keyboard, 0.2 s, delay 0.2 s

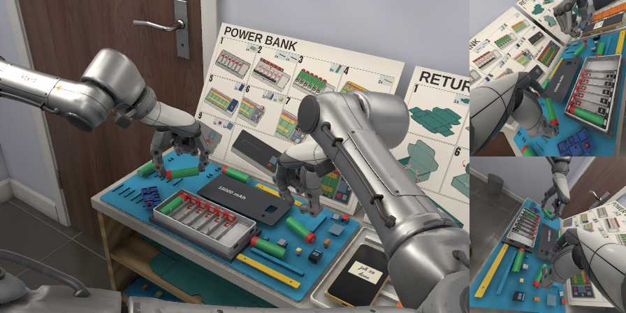R 106 521 667, 0 100 0, -63 0 77, 5, tips 17 36 122, 19 66 124, 7 47 80, -11 44 72. L -105 539 812, 1 100 0, -96 1 -29, 40, tips 12 -12 134, 17 -88 135, 7 -48 68, -11 -47 60. Base. Camera 604, 0 53 85, 100 0 0

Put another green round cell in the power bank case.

R> x1 L> r1 s8 e14 x15
